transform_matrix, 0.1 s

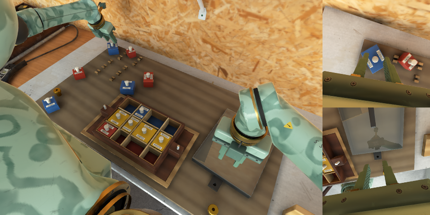R 398 -299 156, 0 0 -100, 1 -100 0, 30. L 727 415 82, 44 3 -90, 7 -100 1, 36. Base. Camera 114 -270 639, 53 34 -78, 54 -84 0
right matrix: 1.000 0.010 -0.002 0.398 0.010 -1.000 -0.003 -0.299 -0.002 0.003 -1.000 0.156; gripper: 0.030
left matrix: 0.896 0.073 0.438 0.727 0.068 -0.997 0.027 0.415 0.439 0.006 -0.898 0.082; gripper: 0.036
base: 0.000 0.000 0.000

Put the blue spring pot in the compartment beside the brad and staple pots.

left matrix: 0.895 0.073 0.439 0.727 0.068 -0.997 0.027 0.415 0.440 0.006 -0.898 0.066
